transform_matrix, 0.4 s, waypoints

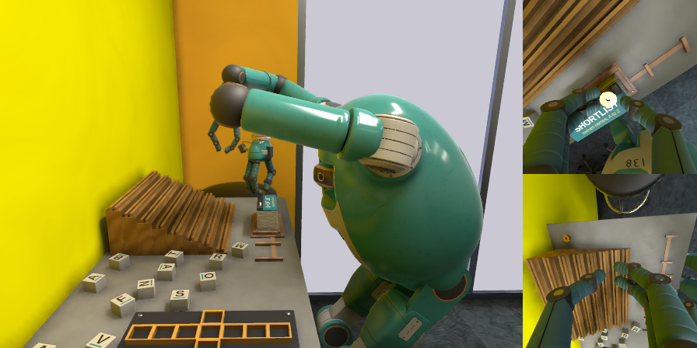R 436 -264 203, 17 -1 -99, -98 5 -17, 11, tips 0 -15 145, 12 13 146, -12 14 146. L 319 -119 101, 0 1 -100, -70 -72 -1, 27, tips 0 23 145, 12 -21 146, -12 -21 146. Base. Camera 378 946 414, -5 -97 -24, -100 6 -1
right matrix: -0.051 -0.985 0.165 0.436 -0.999 0.050 -0.010 -0.264 0.002 -0.165 -0.986 0.203; gripper: 0.011; thumb: 0.000 -0.015 0.145; index: 0.012 0.013 0.146; middle: -0.012 0.014 0.146
left matrix: 0.717 -0.697 -0.002 0.319 -0.697 -0.717 0.009 -0.119 -0.008 -0.005 -1.000 0.101; gripper: 0.027; thumb: 0.000 0.023 0.145; index: 0.012 -0.021 0.146; middle: -0.012 -0.021 0.146
base: 0.000 0.000 0.000

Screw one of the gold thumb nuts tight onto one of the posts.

right matrix: -0.051 -0.985 0.165 0.436 -0.999 0.050 -0.011 -0.264 0.002 -0.166 -0.986 0.203; thumb: 0.000 -0.014 0.145
left matrix: 0.996 0.089 -0.001 0.320 0.089 -0.996 0.013 -0.120 0.000 -0.013 -1.000 0.101; gripper: 0.028; index: 0.012 -0.022 0.146; middle: -0.012 -0.022 0.146
